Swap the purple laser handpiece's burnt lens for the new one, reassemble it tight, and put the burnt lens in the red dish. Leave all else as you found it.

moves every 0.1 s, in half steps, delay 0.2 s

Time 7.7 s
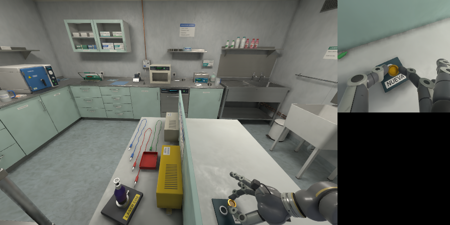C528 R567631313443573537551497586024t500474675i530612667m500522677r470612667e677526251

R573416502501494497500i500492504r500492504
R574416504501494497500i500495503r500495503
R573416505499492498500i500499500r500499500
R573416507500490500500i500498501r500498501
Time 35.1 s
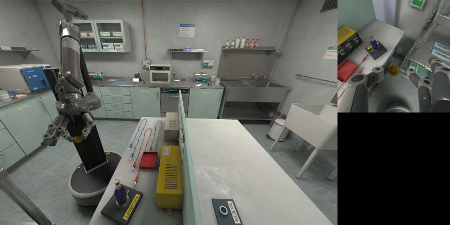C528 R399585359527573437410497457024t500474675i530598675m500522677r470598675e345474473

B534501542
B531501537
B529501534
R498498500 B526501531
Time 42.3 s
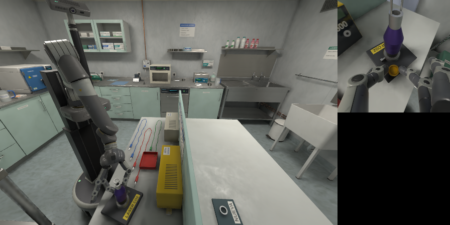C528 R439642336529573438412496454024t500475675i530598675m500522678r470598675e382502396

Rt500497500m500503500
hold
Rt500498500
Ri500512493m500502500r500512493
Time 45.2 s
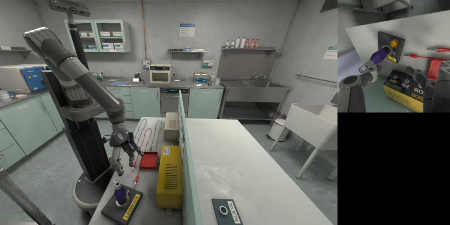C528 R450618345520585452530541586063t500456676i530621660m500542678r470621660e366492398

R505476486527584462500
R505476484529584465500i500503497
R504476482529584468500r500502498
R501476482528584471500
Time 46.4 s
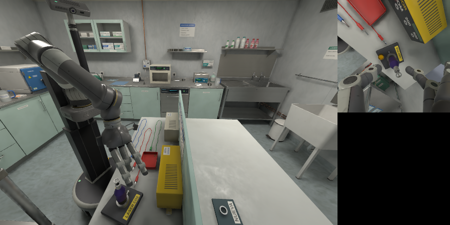C528 R451603334509598481564480426063t500456676i530625656m500542678r470625657e364498390

R493486460520586503500
R492492466514572502500
R495496476510554503500
R497500490504532502500
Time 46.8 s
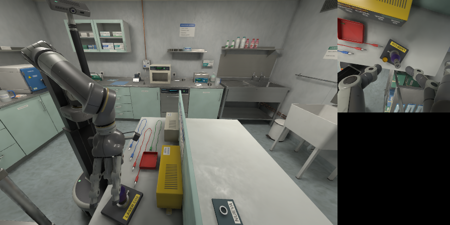C528 R449600326502600495503495400063t500456676i530625656m500542678r470625657e371506386

R499502496501514502500
R499500498
hold
hold
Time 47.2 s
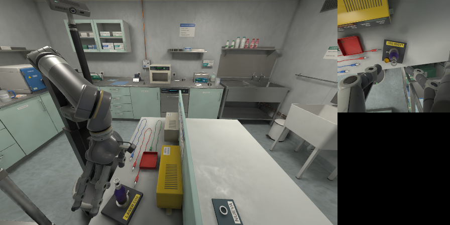C528 R448599322500600500474500403063t500456676i530625656m500542678r470625657e375510385

hold
hold
R500514500500526500500
R500530500499554498500
R502544499499574498500e505508496
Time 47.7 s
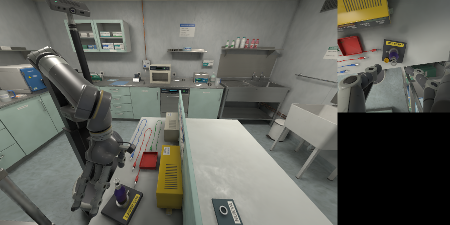C528 R448600322500600500472500404063t500456676i530625656m500542678r470625657e375510385

R502548499500588500500e509514496
R500550500500592500500e512512499
R500550500499592498500
R501550502499594498500
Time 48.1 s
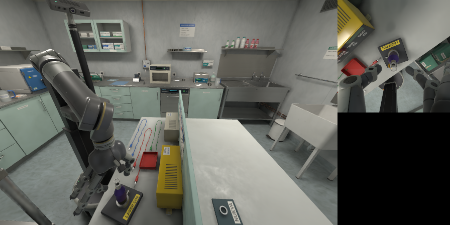C528 R448609322500600500423500436063t500456676i530625656m500542678r470625657e376512384

R500550500500594500500t500501500m500499500
R500552500500592500500t500504499i500498502m500494499r500498502
R500550500500590500500t500501500i500500501m500499500r500500501e514514502
R498544501500580500500e513516498
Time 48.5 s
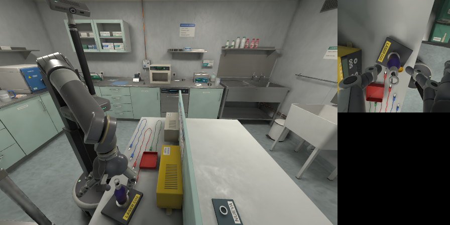C528 R448621322500600500400500503062t500456676i530625656m500542678r470625657e381515385

R500534500500566500500
R500520500499542498500m500501500
R500510500497518500500i500501499r500501499
R500502500498506501500
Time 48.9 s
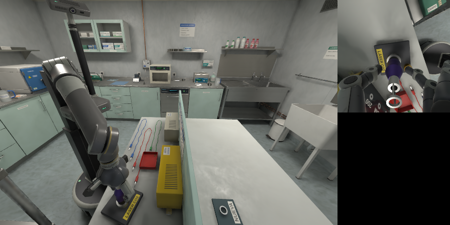C528 R448630322500600500417500556060t500457676i530624658m500541678r470624658e384518385

hold
Rr500502498
hold
hold
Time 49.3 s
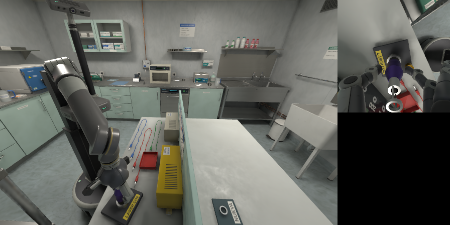C528 R448630322500600500420500560060t500457676i530623658m500541678r470623658e385518385

R498500501502498499500t500505500m500495500r500502498
Rt500509500m500491500
Rt500512500m500488500
R500498500t500503499i500501499m500496499r500502498
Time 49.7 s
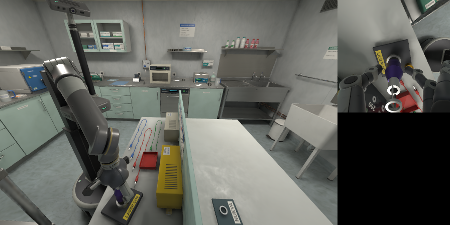C528 R448630322500600500419500559057t500459676i530623658m500539678r470623659e385518385

Rt500513497i500499501m500482495r500499500
Rt500505500i500502498m500495500r500503497
Rt500511498i500500499m500484496r500502498
Rt500520493i500497503m500469488r500500499
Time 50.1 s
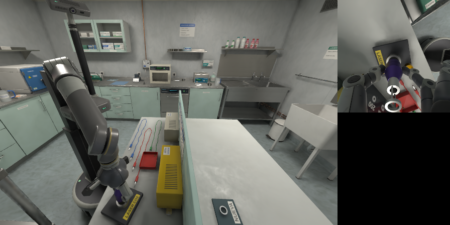C528 R448630322500600500419500559038t500468675i530622659m500529677r470620662e385518385

Rt500528488i500493506m500457479r500495504
R500500500500496500500t500528489i500493506m500458480r500494505
R500500500500474500500t500529489i500492506m500457480r500495504
R500500500500448500500i500493505r500496502
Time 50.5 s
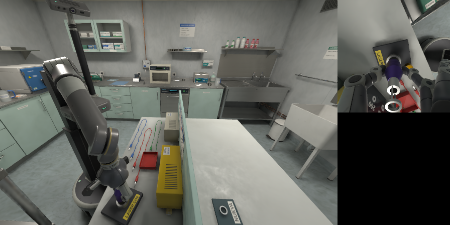C528 R448630322500600500419500559035t500470675i530617663m500528677r470614666e385518385

R500500500499424498500t500528489i500495504
R498500501499406498500i500495503r500498501e478504484
R498498501500398500500i500497502
R500498500500396500500t500527490m500458481
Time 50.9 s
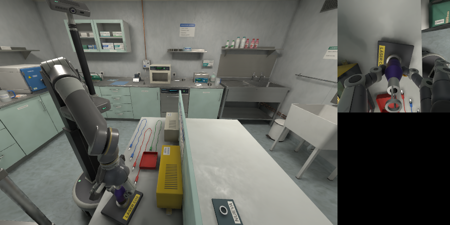C528 R448630322500600500402500518035t500470675i530610669m500528677r470605672e383519384

R500500500499396498500t500523492m500465485r500504497
R498500501499398498500t500519494m500470489e478506484
R498500501500400500500t500516495m500474491
R497500500500400500500t500515496i500503498m500476492e479512483
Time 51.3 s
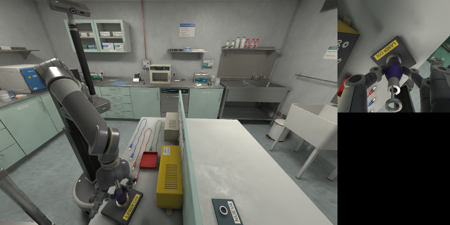C528 R448630322500600500418500442035t500469675i530605673m500528677r470603674e380520381

R498500501500402500500t500514496m500477493
R497500500500402500500m500478493e484512485
R497500500500404500500t500513496m500479493
R497500500500404500500m500480494
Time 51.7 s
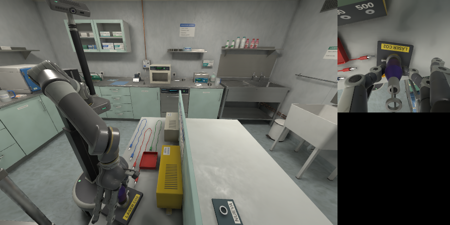C528 R448630322500600500472500404036t500469675i530605672m500529678r470602674e376522377

R499500498500402500500t500512497m500481494
R499500498500402500500e489514488
R499500498500402500500
R497500500500402500500t500512497m500482494
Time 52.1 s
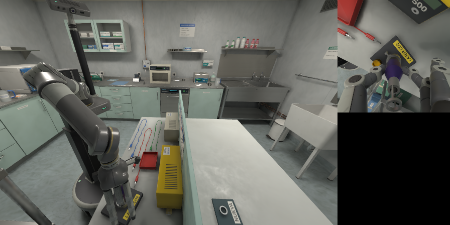C528 R448630322501600500553500415037t500469676i530605672m500529678r470602674e373524375

R499500498500402500500t500511497
R499500498498402501500m500482495e493512490
R499500498498404501500
R499500498500404500500
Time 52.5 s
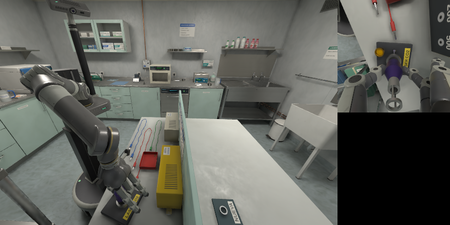C528 R448630322501600500597500475037t500469676i530605672m500529678r470602674e371526373

R499500498500402500500
R499500498500402500500e492510493
R499500498500402500500
R499500498500406500500t500507498i500502499m500488496r500504497
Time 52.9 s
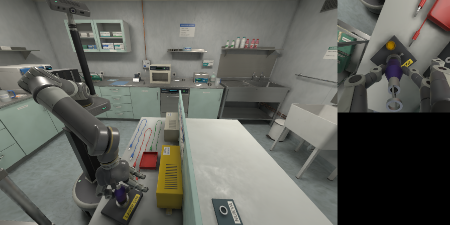C528 R448630322500600500588500547037t500469676i530605672m500529678r470602674e369528372

R499500498497420500500t500502499i500501500m500496499r500502499
R500500500500446500500t500499500m500501500r500501500
R500500500500496500500t500497500m500502500e498506497
R500502500500544500500t500496500m500503500e504498502
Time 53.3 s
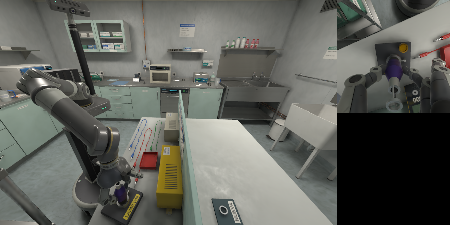C528 R448630322501600500542500591038t500468676i530606672m500530678r470601675e368529371

R500502500500580500500t500496500m500503500e525474519
R501500502500600500500i500504497m500503500r500504497e547456535
R501498502500608500500r500504498e555452546
R500496500500608500500t500499500i500511492m500501500r500512492e556460548
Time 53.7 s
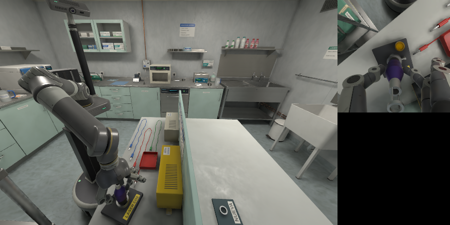C528 R448630322500600500573499568046t500465676i530605672m500534678r470602674e370528372

R500496500500604500500t500499500i500510493r500514490
R500498500500602500500i500517487
R500500500501602502500r500510492
R500500500502602499500i500509493r500508493
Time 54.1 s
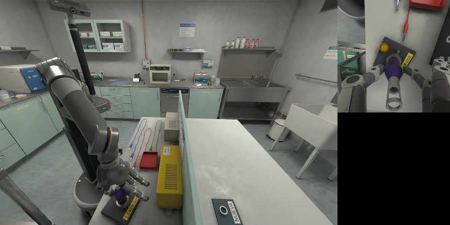C528 R448630322500600500600500493048t500463676i530610669m500535678r470614666e380519381

R501500502500602500500
R498500501500602500500i500505496r500504497
R500500500500604500500i500505496
R500500500500606500500i500505496
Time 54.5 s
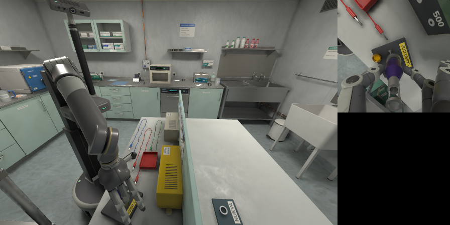C528 R448630322500600500565500424049t500463676i530619662m500535678r470623658e385518385

R500500500500606500500
R500500500500608500500
R500500500502608499500
R501500502502606499500i500501499
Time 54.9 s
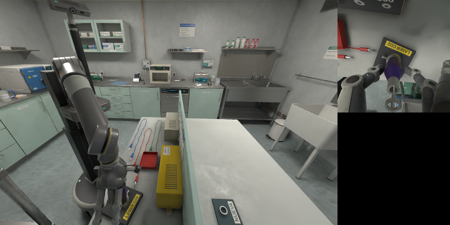C528 R448630322500600500500500400049t500463676i530623658m500535678r470625657e390517389

R500500500500606500500e518500514
R500500500501608502500
R498500501501608502500
R501500502500606500500
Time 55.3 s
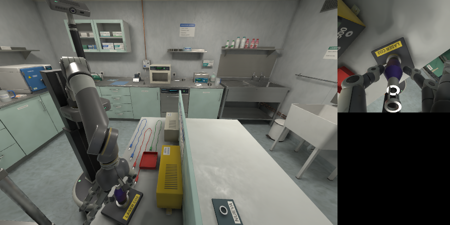C528 R448630322501600500420501441049t500463676i530625657m500535678r470625657e394517393

R500500500498606501500
R500500500500606500500t500502500m500497500
R500500500500590500500t500505500m500495500
R500500500501568502500m500495500
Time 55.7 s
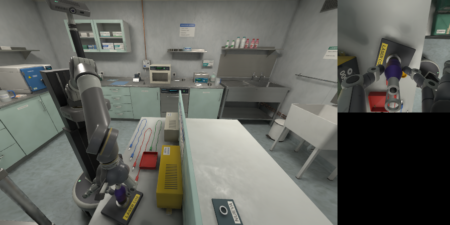C528 R448630322500600500402500519049t500463676i530625657m500535678r470625657e400518397

R500500500500540500500t500505500m500495500
R500500500500514500500t500505499i500499501m500491498r500499501
Rt500515495i500495505m500474491r500496504
Rt500525491i500493506m500461483r500493506
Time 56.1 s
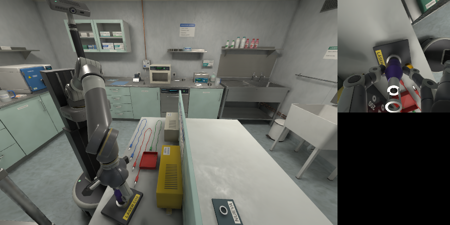C528 R448630322501600500420500559041t500467676i530625657m500531678r470625657e403520400

Rt500523492i500492507m500465485r500492507
R500498500500480500500i500491507m500466486r500492506
R500498500500454500500t500521493i500493505m500468487r500492506
R500498500499426498500i500494504m500469488r500492506e478490484
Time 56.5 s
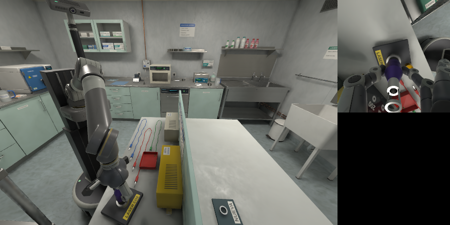C528 R448630322500600501418500558037t500468675i530616665m500529678r470618663e403520400

R500498500499404498500t500520494i500495503r500492505
R500498500500394500500i500495503m500470489
R500498500500392500500t500519494i500494503r500497502
R500498500499392498500i500494503m500471489r500495503
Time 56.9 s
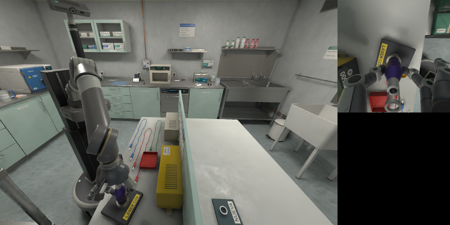C528 R448630322500600500400500500037t500468675i530608670m500529678r470607671e399518397

R498498501499392498500i500494503
R498498501500392500500i500494503r500498501
R500498500500394500500i500494503r500499500e472498476
R498498501500394500500
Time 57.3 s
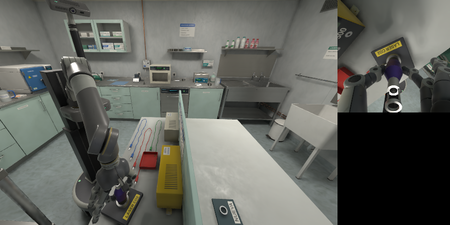C528 R448630322500600500433500426037t500468675i530601673m500529678r470602673e395517393

R497498500500392500500i500496501r500498501
R500498500500392500500m500471490r500496502
R497498500500394500500
R497498500500396500500
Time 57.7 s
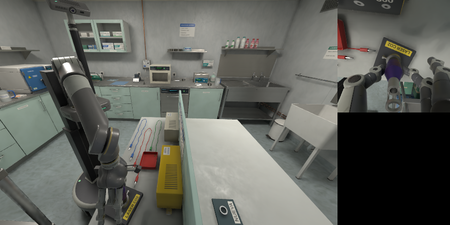C528 R448630322500600500509500400037t500468675i530595676m500529678r470601674e389517389

R499498498500396500500
R499498498500398500500t500518495m500472490r500498501
R499498498500398500500
R499498498500398500500t500517495m500473490
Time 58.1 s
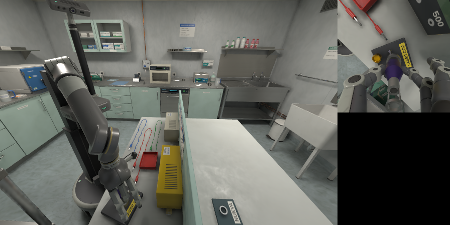C528 R448630322500600500578500438037t500468675i530594676m500529678r470598675e385518385

R499498498500398500500m500474491e478510481
R499498498500398500500t500516495r500499500
R499498498500398500500m500475491
R499498498500398500500
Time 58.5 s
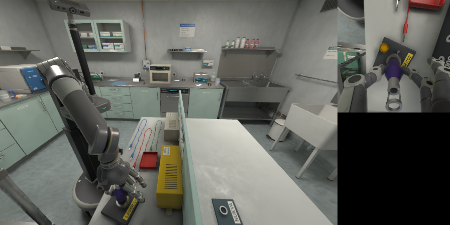C528 R448630322500600500599500511038t500468675i530594676m500529678r470597676e381519382

R499498498500398500500r500499500
R499498498500404500500t500510498m500484496e479514483
R499498498500422500500t500502500m500497500r500501500
R500498500500454500500t500499500m500501500r500501500
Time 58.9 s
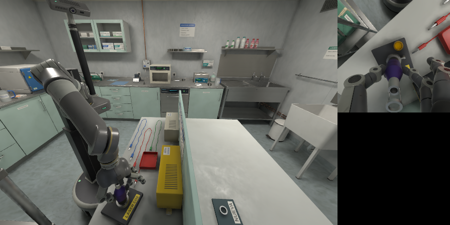C528 R448630322500600500563500578038t500468675i530594676m500529678r470595676e377521379

R500500500500506500500t500497500m500502500
R500502500500552500500t500496499m500502499
R500502500500582500500m500502499e532480529
R500500503500598500500t500498500i500502499m500502499r500502499
